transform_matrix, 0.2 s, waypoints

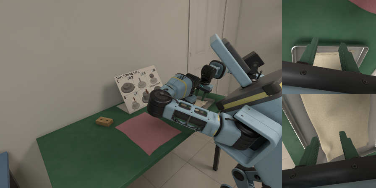R 478 -104 888, 25 2 -97, 97 8 25, 42. L 464 111 888, 25 3 -97, 97 6 25, 42. Base. Camera -63 836 1395, 73 -56 -40, -64 -76 -9
right matrix: -0.082 0.966 0.247 0.478 0.997 0.079 0.020 -0.104 0.000 0.248 -0.969 0.888; gripper: 0.042
left matrix: -0.065 0.967 0.247 0.464 0.998 0.060 0.028 0.111 0.012 0.248 -0.969 0.888; gripper: 0.042
base: 0.000 0.000 0.000

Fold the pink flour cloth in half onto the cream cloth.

right matrix: -0.055 0.984 0.168 0.486 0.998 0.053 0.015 -0.068 0.006 0.169 -0.986 0.895; gripper: 0.048
left matrix: -0.041 0.986 0.163 0.478 0.999 0.039 0.021 0.159 0.014 0.164 -0.986 0.894; gripper: 0.048
